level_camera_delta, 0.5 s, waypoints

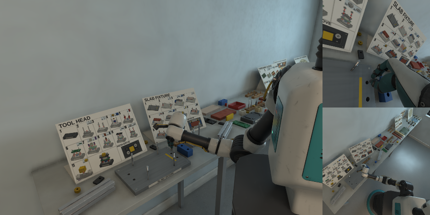R 31 589 995, 0 100 5, -14 -5 99, 3, tips 15 36 124, 24 54 125, 7 56 126, -10 43 56, -22 41 52. Base. Camera 664, -1 35 94, 100 4 0

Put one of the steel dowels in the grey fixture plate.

R497515499498500500497t499507498i500499500m499495498r500500500l501499501 B500500500
